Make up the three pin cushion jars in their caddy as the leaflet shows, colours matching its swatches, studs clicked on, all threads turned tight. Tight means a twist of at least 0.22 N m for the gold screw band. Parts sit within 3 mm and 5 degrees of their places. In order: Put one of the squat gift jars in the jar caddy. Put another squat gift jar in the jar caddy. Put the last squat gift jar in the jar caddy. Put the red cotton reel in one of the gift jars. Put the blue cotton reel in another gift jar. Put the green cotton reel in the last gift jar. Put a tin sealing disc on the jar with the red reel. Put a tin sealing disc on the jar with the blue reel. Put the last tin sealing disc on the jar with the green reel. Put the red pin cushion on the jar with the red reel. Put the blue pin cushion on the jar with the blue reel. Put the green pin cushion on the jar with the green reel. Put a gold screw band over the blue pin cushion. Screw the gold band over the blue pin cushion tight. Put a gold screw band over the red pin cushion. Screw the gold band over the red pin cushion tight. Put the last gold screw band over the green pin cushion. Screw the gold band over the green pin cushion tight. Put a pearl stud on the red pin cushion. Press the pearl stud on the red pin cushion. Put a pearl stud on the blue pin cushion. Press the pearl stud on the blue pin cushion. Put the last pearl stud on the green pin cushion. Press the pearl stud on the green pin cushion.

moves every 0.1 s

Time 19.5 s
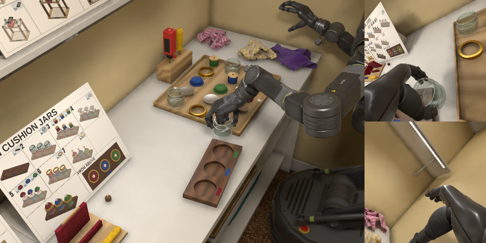C539 R618711698430541559457410511096t515488623i521606624m504606625r487607622l472604602e724748636 L536736541500600500600500503063t515493625i524416625m506416625r490457556l478458551e594672469

L483499446500496500500
L484499447500496500500
L483498445499496500500
L484499446
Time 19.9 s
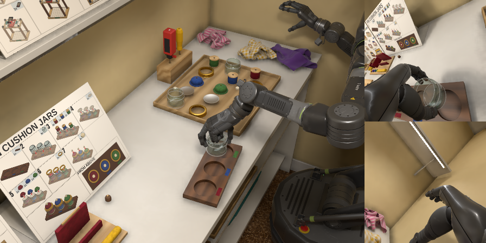C539 R618711698430541559457410511096t515488623i521606624m504606625r487607622l472604602e724748636 L528736515501600500600499510063t515493625i524416625m506416625r490457556l478458551e606673461

L484499446e523504489
L483499446e519504492
L483498448500500501500e515503493
L486498456e510501495
